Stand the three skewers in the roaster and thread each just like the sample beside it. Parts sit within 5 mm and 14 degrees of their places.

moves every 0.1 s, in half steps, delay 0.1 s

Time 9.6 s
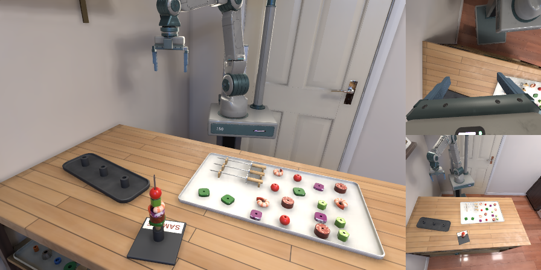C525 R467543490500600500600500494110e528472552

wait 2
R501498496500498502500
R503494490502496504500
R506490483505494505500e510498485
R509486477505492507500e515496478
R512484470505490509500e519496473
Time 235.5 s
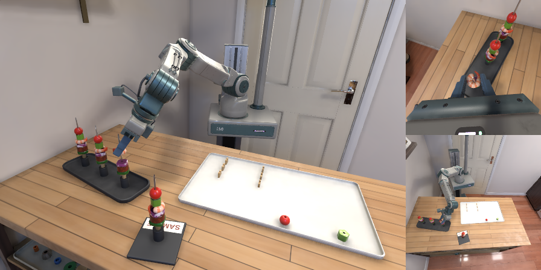C525 R440586395443582497495500600033e480526484

R498526500
hold
hold
R500500500
hold
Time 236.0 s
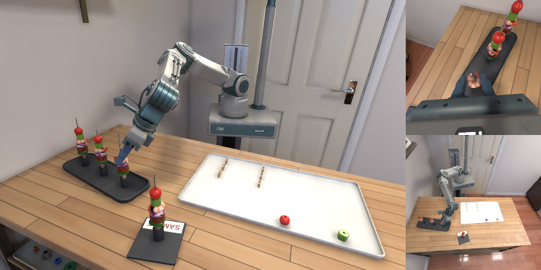C525 R440591395443582497495500600033e478529484

R500500500500500500514
hold
hold
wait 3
R512498501
R528496501
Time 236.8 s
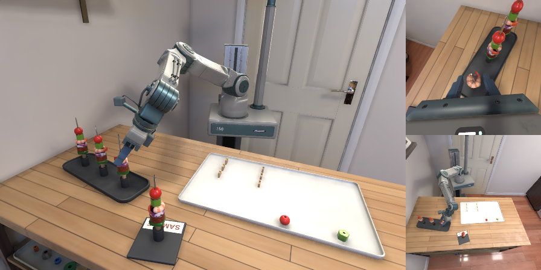C525 R440591395443582497495500600047e478529484

R556494495
R577494490
R599498482500498500500e528486482
R606502477500494500497e529492476
R611506470500486500500e531494476
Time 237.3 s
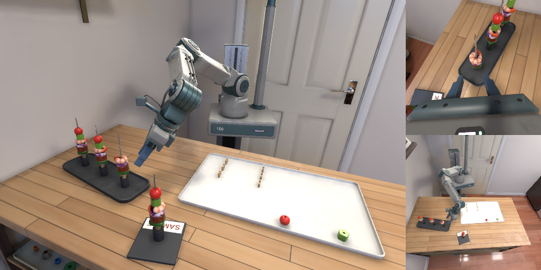C525 R458590393442582496494500600044e482525482

R611506466500478500500e532494478
R610508464500472498500e530496478
R608510461500468498500e531498476
R610512460500468500500e533502474
R610512460500468500497e535506472
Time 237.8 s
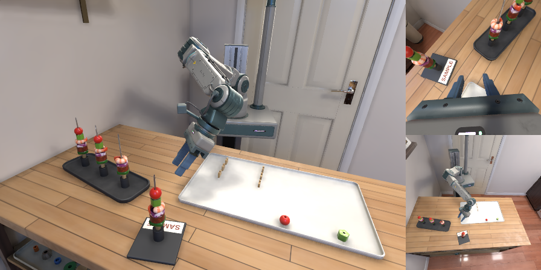C525 R485593384445582484472500596044e490524476

R610512460500468500497e537508471
R608512459500468500500e539510471
R610512460500466500500e541512469
R612512460500466500500e541514469
R610512460500468500500e543516471
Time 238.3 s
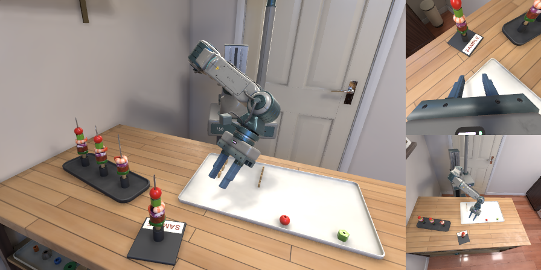C525 R514596375451582469446500584041e500526468

R610512460500468498500e546518468
R612512460500468498500e551520470
R610512462500468500497e551522472
R610512460500468500500e553524473
R610512462500466500500e555528471
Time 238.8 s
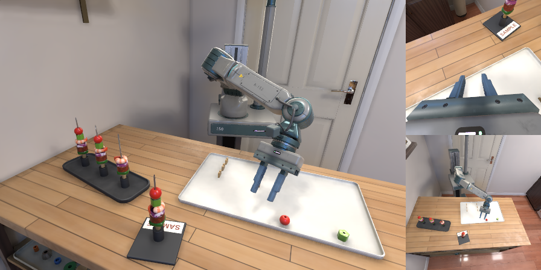C525 R542599365462582457425500566038e513531461

R612510462498466500500e559528473
R612512462498468500500e562530476
R612512462500468500500e568532478
R610512462500468500497e570536479
R603510465500474498500e570536483
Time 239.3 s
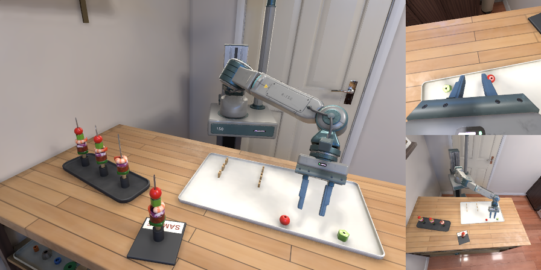C525 R570602355475582448409499542038e528539454

R589510471500482498500e571534487
R564506480498490500500e559524491
R541504487498496500500e540518497
R517500494
hold
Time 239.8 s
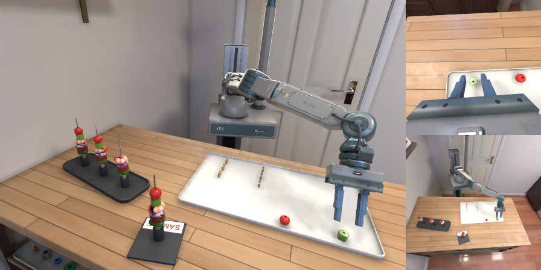C525 R588604350482582446405500531035e544546451

hold
hold
hold
hold
R500510500
R500524500500500500497
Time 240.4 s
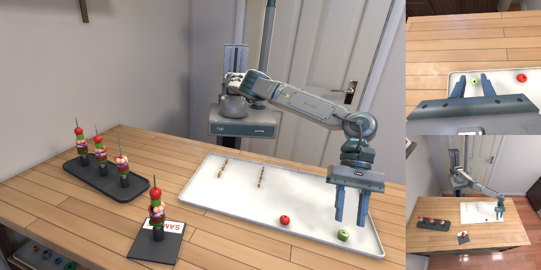C525 R588604350482582446405500531035e545547451

R500540500
R500546500
R500542500500500500497
R500532500
R500516500
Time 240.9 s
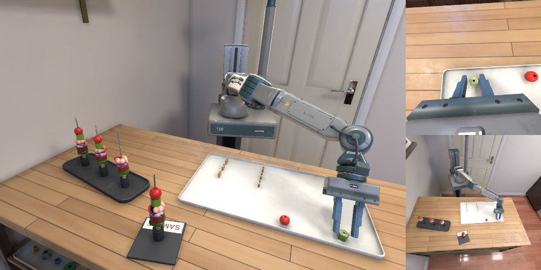C525 R588614350482582446405500531029e546551450

hold
R500500500
R500500500500500500497
hold
R500500500500500500497
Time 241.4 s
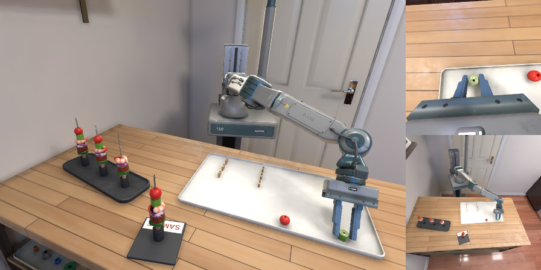C525 R588615350482582446405500531026e546551450

hold
R500500502500500500497
hold
R498500500
hold
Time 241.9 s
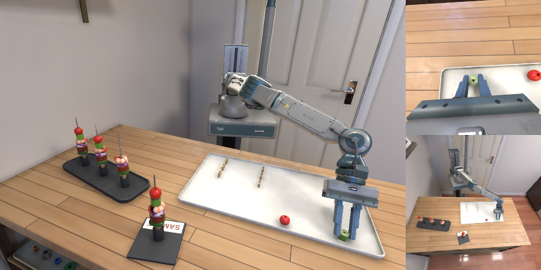C525 R588615350482582446405500531021e546551450

hold
hold
R500486500
R496470502
R483444506e476468505
R463428513e457456507
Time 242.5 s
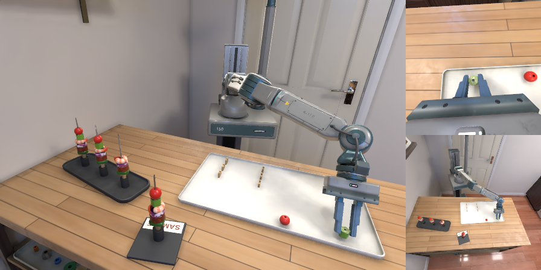C525 R588611350482582446405500531021e545550451

R438422518500502500500e433446514
R419430526500506500500e422440522
R401442532500516500500e419444526
R394454535500524500500
R390464536502528500500
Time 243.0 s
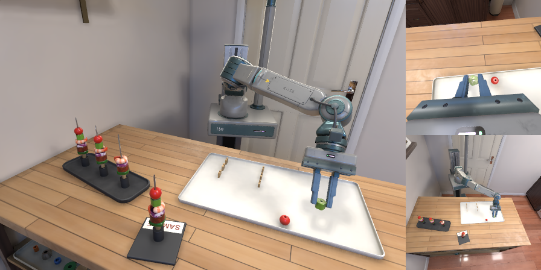C525 R569594356478582446408500538021e529537455

R388470536502530500500e439462530
R386472538500532500500e439468530
R386474538500534500500e443470531
R386474538500534500500e450470532
R386476538502532500500e452472534
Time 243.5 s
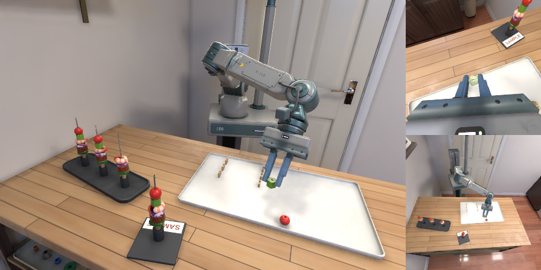C525 R537586366463582456423500564021e510525464

R386476538502532500500e454474536
R388474538500532500500e456476536
R388474540500532500500e460478535
R388474540500532500500e460482535
R386474540500532500500e466482532
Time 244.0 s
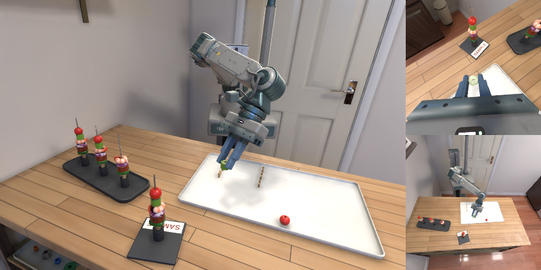C525 R511580374454582466442500581021e501520471

R388476538500532500500e467488530
R388474540502532502500e471490528
R388474540502532502500e473492525
R390474540500532500500e473494524
R390476540500532500500e474498521
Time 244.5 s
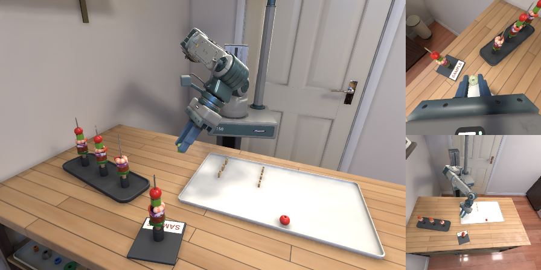C525 R483574384446582481466500594021e492517479

R390476540500532500500e478500519
R390474540500532500500e482502514
R398476539500526500500e480504515
R409478533500518502500e480506515
R434486522500510502500
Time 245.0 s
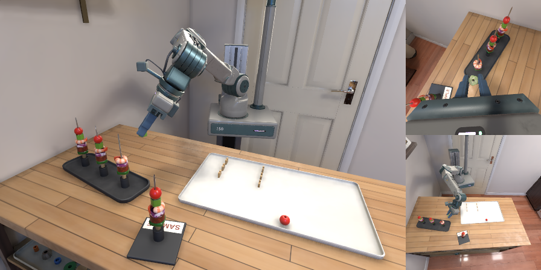C525 R456568393443582495491500600021e487517484

R459490513
R483496506
hold
hold
hold
hold
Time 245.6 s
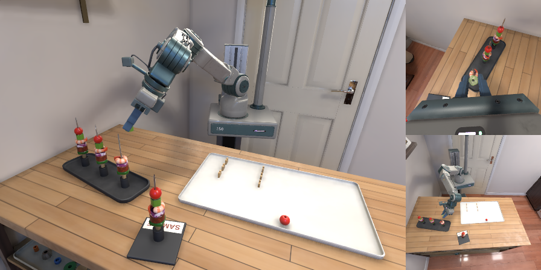C525 R448566396443582497494500600021e484517486

R488500499
R473500497
R464502498
R464502498
R472504499
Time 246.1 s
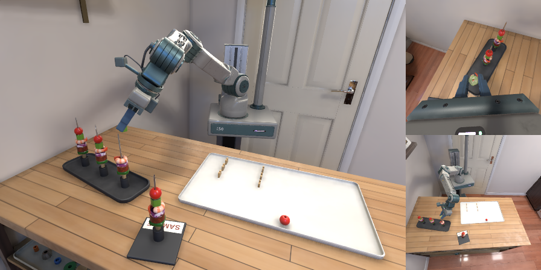C525 R443566396443582497494500600021e484519485

R484506498
R494512499
R500516500
R500526502
R500536500
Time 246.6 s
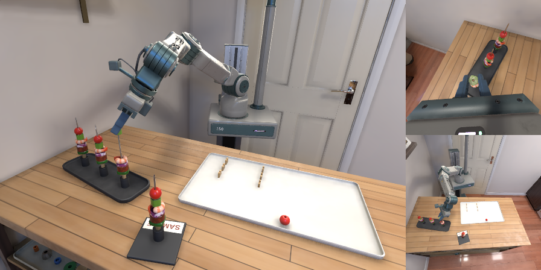C525 R440569395443582497494500600021e483520485

R500550500e486520500
R500558500e484524500
R500560500e486522500
R500556500e488520497
R502544500
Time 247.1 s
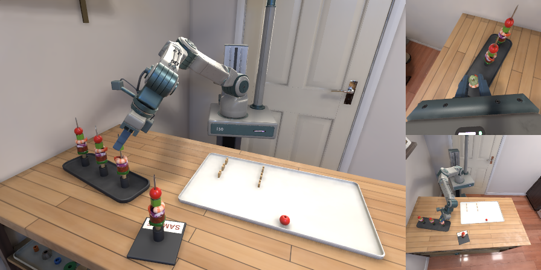C525 R440583395443582497494500600021e479526485

R500532502
hold
R500504500
hold
hold
R500500500500500500514
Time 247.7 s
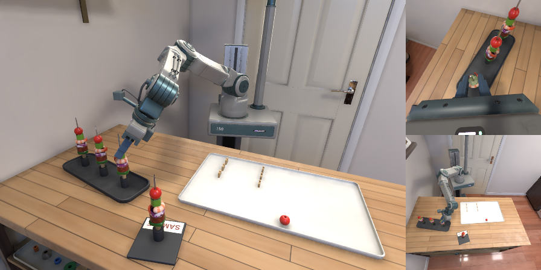C525 R440588395443582497494500600021e478527484

hold
hold
hold
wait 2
R512498501
R528496501
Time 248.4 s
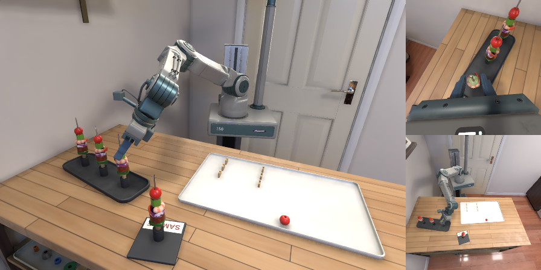C525 R440588395443582497494500600035e478527484

R556494495
R579496490e521486487
R601502482500498500500e526490481
R608508477500492500500e529492476
R611512468500480500500e530492478
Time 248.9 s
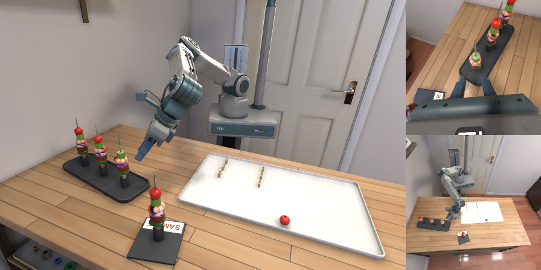C525 R458587393443582496493500600035e482524483

R610514464500468500500e524494483
R612516462500462498500e522496483
R610518462500460498503e522500481
R612520460500460500500e525504477
R610522458500460500500e529508472
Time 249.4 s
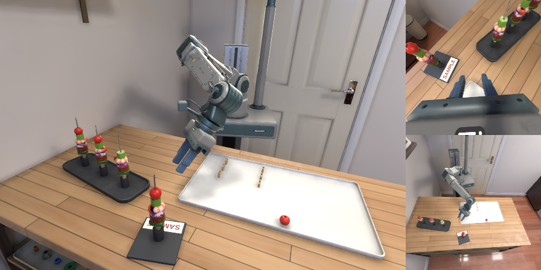C525 R486591384446582480465500594038e489523478

R612520458500460500500e529510472
R610520460500460500500e531510472
R612520460500460500500e533514470
R612520460500460500500e533518470
R612520460500460498500e533522470
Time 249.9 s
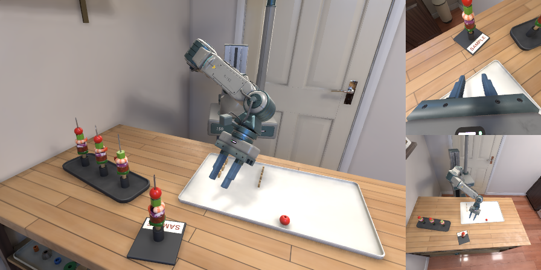C525 R514596374456582463435500576038e497525471

R612520460500460498500e537524469
R612520460500460500500e541524469
R612520462500462500500e542526469
R603518465500468500500e543526471
R591516469500474500503e543528473
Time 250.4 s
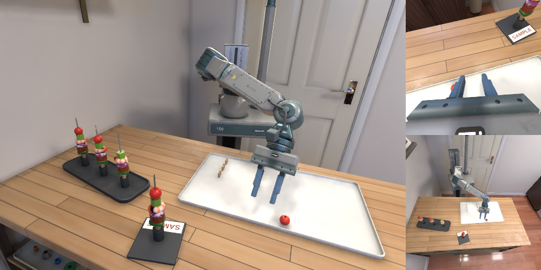C525 R545602364473582450412500547038e509533461

R566510478500484500500
R543508487
R517502494498498498500
hold
hold
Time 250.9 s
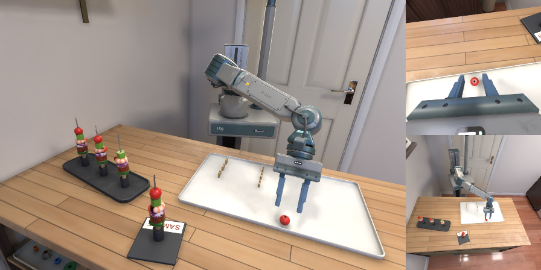C525 R556604361477582448409500541041e515536458

hold
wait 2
R500510500500500500497
R500522500
R500538500500500500497
R500546502
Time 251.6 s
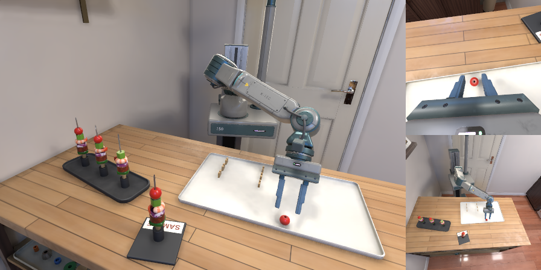C525 R555607361477582447409500541035e515537457

R502544502500500500497e499526492
R500532500
R500516500
hold
hold
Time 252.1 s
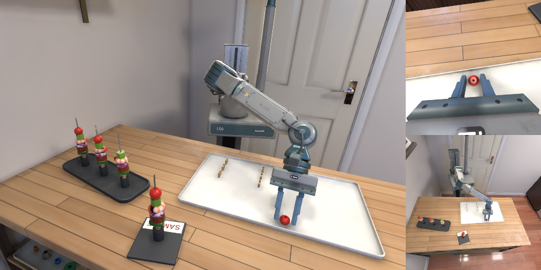C525 R555615361477582448409500541032e515541456

R500500500500500500497
R500500500500500500496
hold
R500500500500500500497
hold
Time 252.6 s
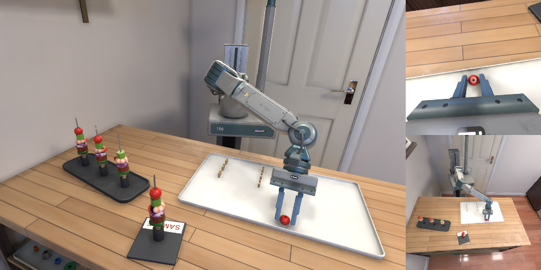C525 R555615361477582447409500541028e515541456

hold
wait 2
R498486500
R494470501
R481442506
R465426512e471458524
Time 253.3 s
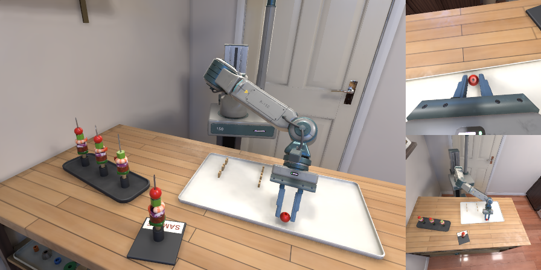C525 R555611361477582447409500541025e515539457

R438418520500504500500e456452534
R419424526500510500500e449452541
R401434530500522500500e451454542
R394446535502532500500e459460541
R388458536502538500500e464464539
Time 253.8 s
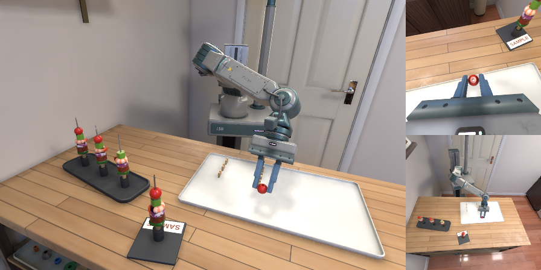C525 R536592367472582450413500550025e504528466

R386464538500538500500e464468539
R384464538500540500500e466472536
R384466538500540500500e470478534
R386466538500540502500e474480531
R386468540500540502500e476484531
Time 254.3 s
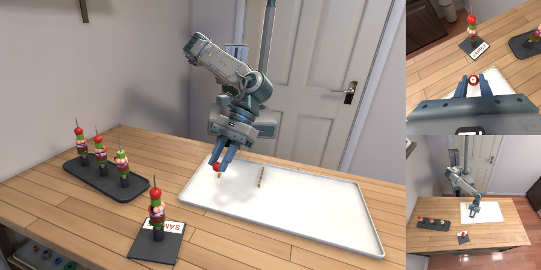C525 R507583376457582463435501576025e495520475

R386466540500540500500e477486529
R386466540502538500500e479488527
R386466540500538500500e481490523
R386468540500540500500e482496518
R388466540500540500500e486500514
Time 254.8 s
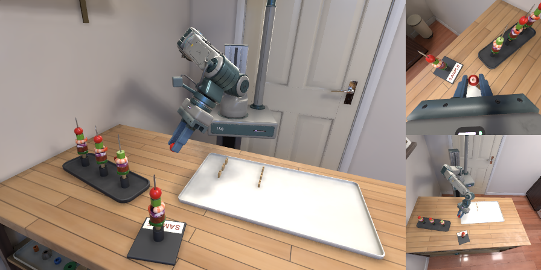C525 R478575386447582479465500593025e489516482

R390466540500538500500e487502510
R398468537500534502500e487504508
R407472534500528502500e489506505
R432480524500516502500e488506503
R458488515500506500500e491504505
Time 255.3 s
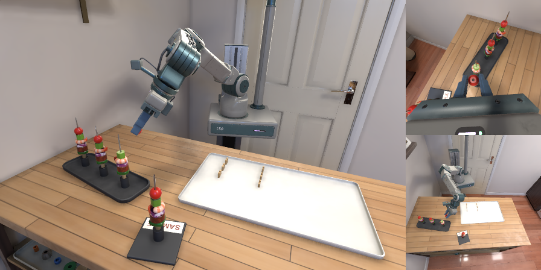C525 R452567395443582496493500600025e485517485

R481492506
hold
hold
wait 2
R488500499
R474500499
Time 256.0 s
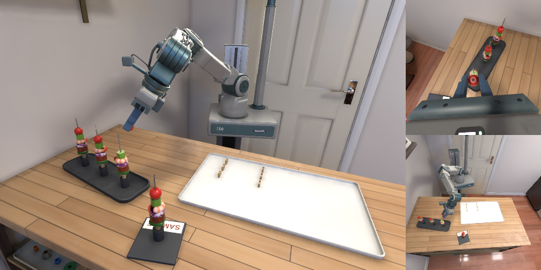C525 R448566396443582496494500600025e484517486

R464502498
R464502498
R473504497
R484508500
R494512501
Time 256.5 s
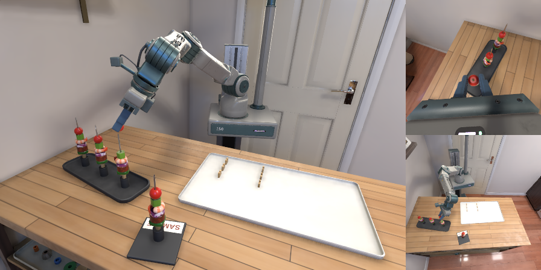C525 R441566395443582497494500600025e483520485

R498516500
R502522500
R502530500
R500536500
R500544500
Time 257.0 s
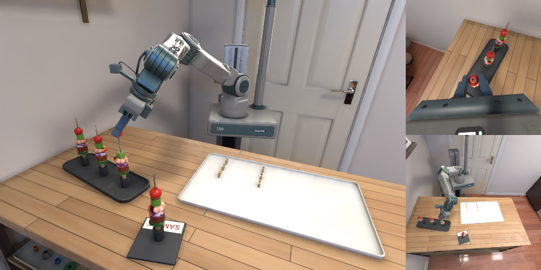C525 R440571395443582497494500600025e482521485

R500546500e488518497
R500542500e488520497
R500534500e490516497
R500524500
hold
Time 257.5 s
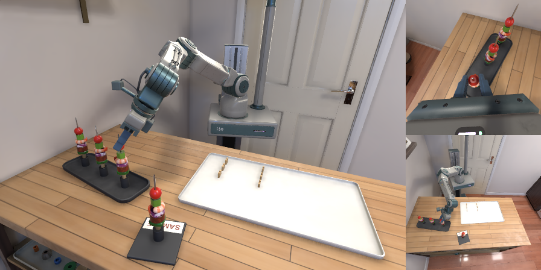C525 R440582395443582497494500600025e479525485

hold
hold
R500500502500500500514
hold
R500500500
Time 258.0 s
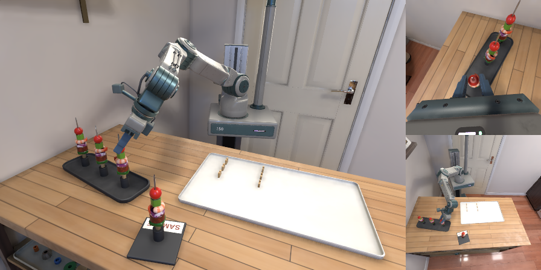C525 R440583395443582496494500600039e479525485

hold
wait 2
R508496501
R520492502
R540484501
R559476503
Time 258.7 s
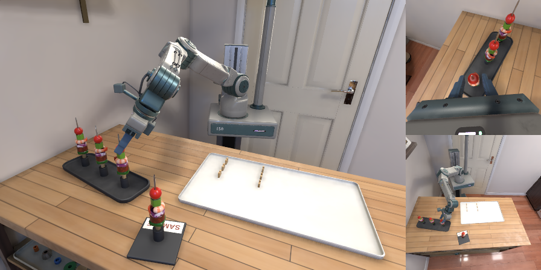C525 R442582396443582496494500600039e479524485

R575464503e520470502
R581454504e524466501
R575452503e526468499
R561454503e524472499
R540466501
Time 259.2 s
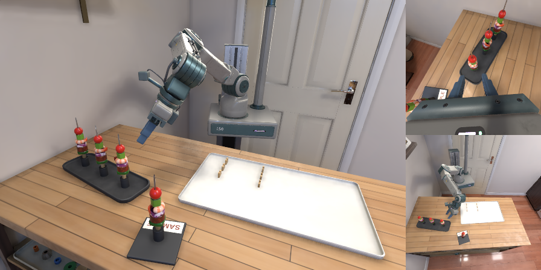C525 R459573397443582496494500600039e485516486

R522478501
R510490501
hold
hold
hold
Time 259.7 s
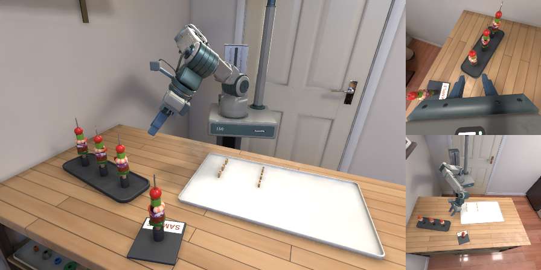C525 R465568397443582496494500600039e487513486

hold
hold
hold
hold
hold
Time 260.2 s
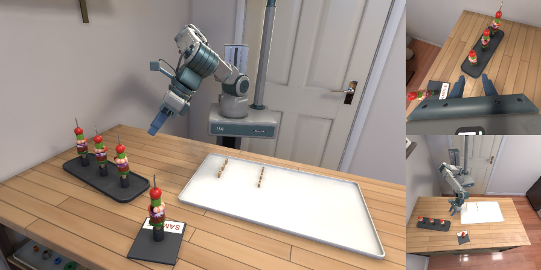C525 R465568397443582496494500600039e487514486

hold
hold
hold
hold
hold
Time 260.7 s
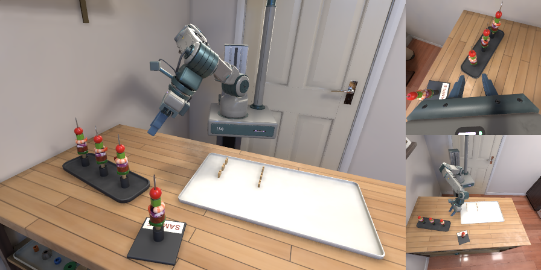C525 R465568397443582496494500600039e487514486

done
